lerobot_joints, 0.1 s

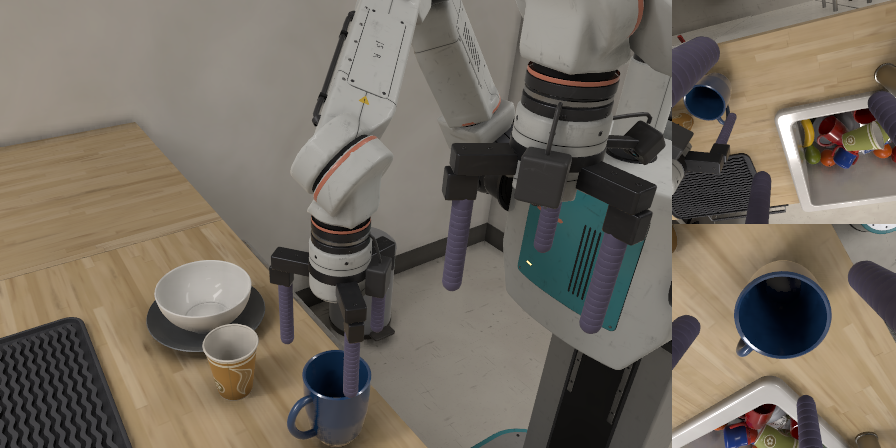R joints 153 7 39 98 134 78 103, 537 -14 148, 0 0 -100, -99 -17 0, 116. L joints 159 38 58 98 6 -126 94, 462 173 342, 0 0 -100, 0 100 0, 116. Torso joints 665. Camera 831 442 652, -46 -72 -52, -85 53 1
{"right_j1.pos": 153.2, "right_j2.pos": 6.6, "right_j3.pos": 39.4, "right_j4.pos": 97.8, "right_j5.pos": 134.1, "right_j6.pos": 78.2, "right_j7.pos": 102.5, "right_grip.pos": 100, "left_j1.pos": 158.9, "left_j2.pos": 37.9, "left_j3.pos": 58.2, "left_j4.pos": 97.7, "left_j5.pos": 6.3, "left_j6.pos": -126.4, "left_j7.pos": 94.4, "left_grip.pos": 100, "t1.pos": 665.3}

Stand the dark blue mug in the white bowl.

{"right_j1.pos": 153.0, "right_j2.pos": 6.3, "right_j3.pos": 39.1, "right_j4.pos": 98.2, "right_j5.pos": 134.4, "right_j6.pos": 77.2, "right_j7.pos": 102.9, "right_grip.pos": 100, "left_j1.pos": 158.9, "left_j2.pos": 37.9, "left_j3.pos": 58.2, "left_j4.pos": 97.7, "left_j5.pos": 6.3, "left_j6.pos": -126.4, "left_j7.pos": 94.4, "left_grip.pos": 100, "t1.pos": 664.9}
